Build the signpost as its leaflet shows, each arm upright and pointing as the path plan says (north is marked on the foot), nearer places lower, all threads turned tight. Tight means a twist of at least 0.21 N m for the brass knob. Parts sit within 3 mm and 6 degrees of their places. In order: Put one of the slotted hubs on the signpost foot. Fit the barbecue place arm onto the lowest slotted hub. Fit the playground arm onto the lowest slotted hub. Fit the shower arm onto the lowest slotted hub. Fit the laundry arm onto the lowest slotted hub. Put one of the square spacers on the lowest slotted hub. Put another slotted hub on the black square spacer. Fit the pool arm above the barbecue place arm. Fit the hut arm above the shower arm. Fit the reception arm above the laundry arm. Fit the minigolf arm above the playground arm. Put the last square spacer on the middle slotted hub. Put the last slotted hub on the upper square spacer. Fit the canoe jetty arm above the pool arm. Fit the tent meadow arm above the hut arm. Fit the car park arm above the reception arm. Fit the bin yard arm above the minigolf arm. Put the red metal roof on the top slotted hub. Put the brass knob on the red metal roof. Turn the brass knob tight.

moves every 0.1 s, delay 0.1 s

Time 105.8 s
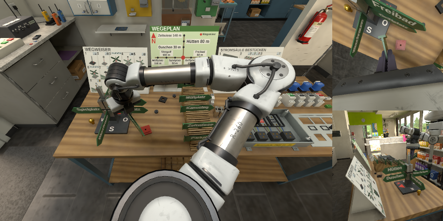C550 R455612339484596523583500556003e553547314

R448490512500529501500e435503534
R451492513500528501500e436499525
R456494514501524501500e443494516
R469497513501517500500
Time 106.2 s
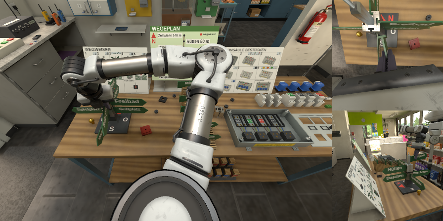C550 R434608344495596527598500518003e527547328

R483500512501510500500
R494501508
R499500503500501501500
hold
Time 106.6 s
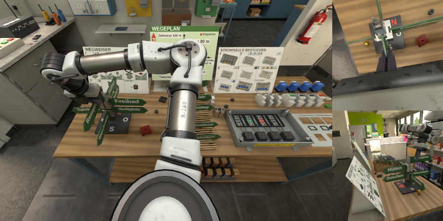C550 R425608349500596529600500501003e515546331

hold
R499501500499500500500
R499502500
R500503500
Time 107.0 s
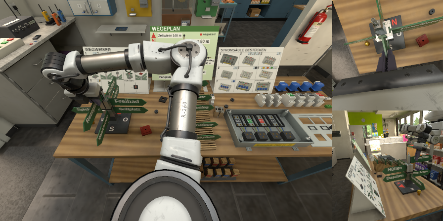C550 R425608349500596529600500500003e515546331

R500503499
R500504499
R500505500
hold
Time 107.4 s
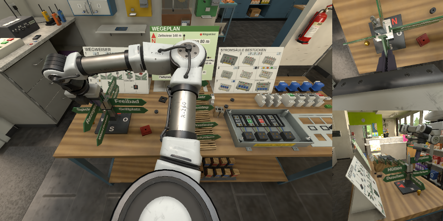C550 R425610349500596528600500500003e515547331

hold
hold
R500506500
R500513500
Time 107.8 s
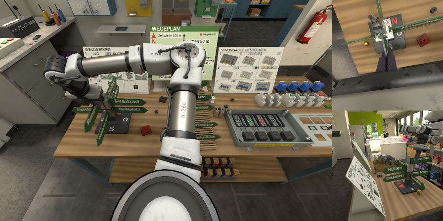C550 R425611349500596528600500500003e515548331

R500518500
R500519500
R500518499
R500514499
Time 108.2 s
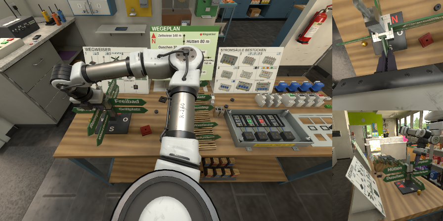C550 R425618349500596528600500500003e514550332

R500510500
R500507500500500500512
hold
hold
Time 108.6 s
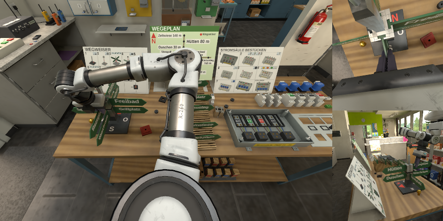C550 R425622349500596528600500500003e514553333

hold
hold
hold
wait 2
R500493498
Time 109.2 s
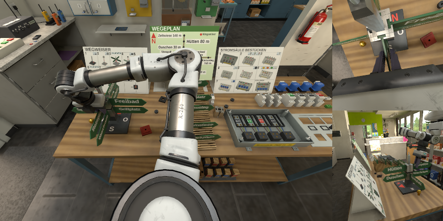C550 R425622349500596528600500500015e514553333

R500483495
R500472492
R502466491500499500500
R513471501500494500500
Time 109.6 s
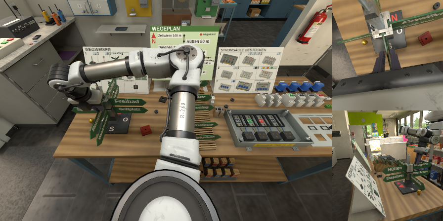C550 R425616347500596528600500500015e514549332

R526481513499489500500
R540488525499484499500
R547489530500481499500
R550490533500479499500
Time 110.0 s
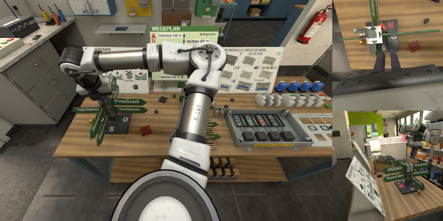C550 R437606353495596527598500518015e526547328

R551491534500478500500e549518482
R551494534499477500500e545522482
R551497533499476499500
R550499533500476499500
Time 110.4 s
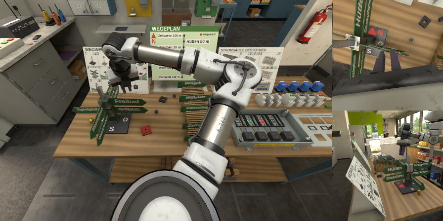C550 R458602367486596524587501548015e547554320

R550501533500476499500
R550502532500475499500
R550504532500475499500
R550506532500475500500
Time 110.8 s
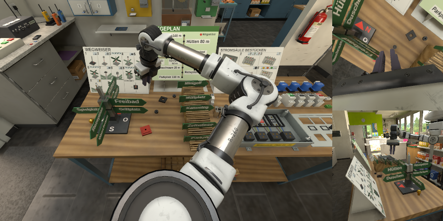C550 R479603380479596518565500576015e558561314

R550507531500475500500
R550509530500475500500
R551510530500476499500
R552512529500477499500
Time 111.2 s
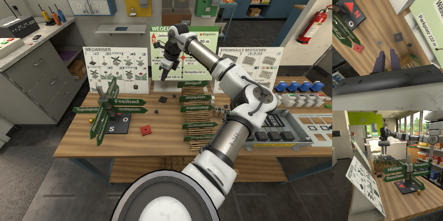C550 R500606393473596509535501594015e561568313

R552515527500477500500
R549517525500479501500
R544517522500482500500
R531515516501487500500
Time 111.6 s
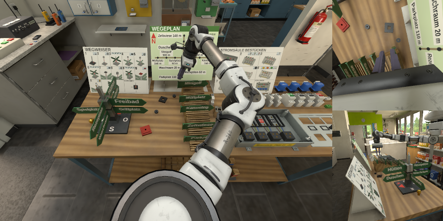C550 R521612404470596500504501600015e557572317

R518512509501492500500
R507507504
R502503502500499499500
hold
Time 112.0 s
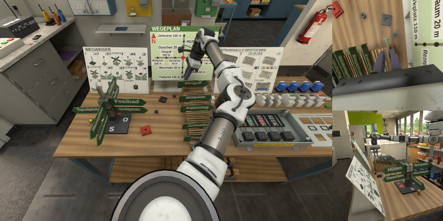C550 R528617408470595498494500600015e553573320

hold
hold
hold
R501504500
R503509501
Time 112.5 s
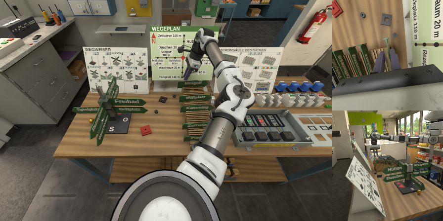C550 R528617408471596498494501600015e553573320

R503518501
R501523501
R500525501
R500523500500500499485
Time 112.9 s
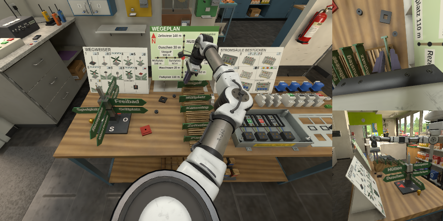C550 R529625408471596498494501600015e553576320

R500515500
R500507500500500500500
hold
hold
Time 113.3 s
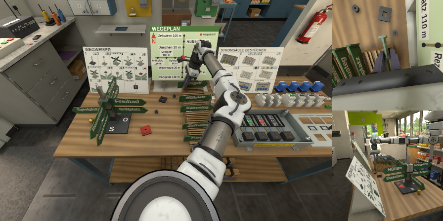C550 R529630408471596498494501600010e553579320

hold
hold
hold
R501492500
R500484500500501500500
